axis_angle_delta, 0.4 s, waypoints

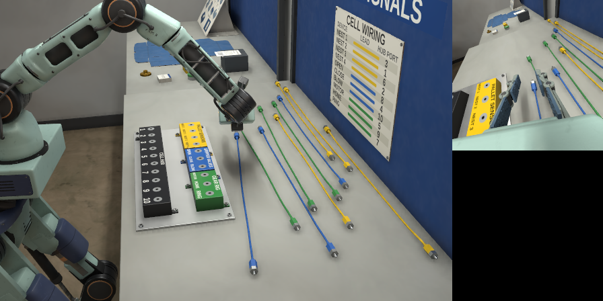R 586 258 74, 0 87 -50, 100 0 0, 40. Base. Camera 525 -1164 687, 2 89 -45, 100 -4 -3

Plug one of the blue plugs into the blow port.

position: 0.6 0.3 -5.5; rotation: 0.01 0.01 -1.00 0.5; gripper: 2.7
